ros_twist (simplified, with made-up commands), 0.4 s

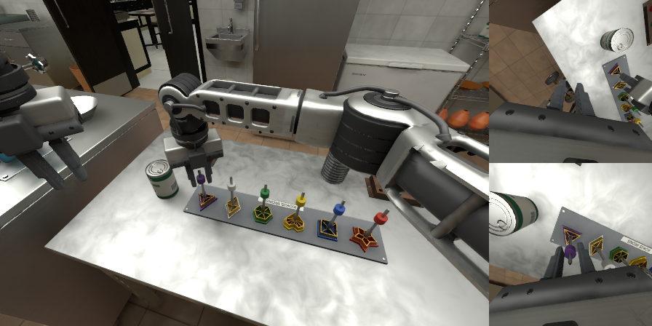R 439 126 100, 0 0 -100, 40 -92 0, 26. L 315 285 233, 0 0 -100, 59 -81 0, 20. Base. Head 3 43. Camera 123 4 452, 73 4 -68, 5 -100 0

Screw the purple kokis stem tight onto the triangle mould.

right_twist: {linear: {x: 0.000, y: 0.000, z: 0.000}, angular: {x: 0.00, y: -0.01, z: 1.33}}
right_gripper: {position: 0.015}
left_twist: {linear: {x: 0.000, y: 0.000, z: 0.000}, angular: {x: 0.00, y: 0.00, z: 0.00}}
left_gripper: {position: 0.020}
cmd_vel: {linear: {x: 0.000, y: 0.000}, angular: {z: 0.000}}
head: {pan: 0.00, tilt: 0.00}
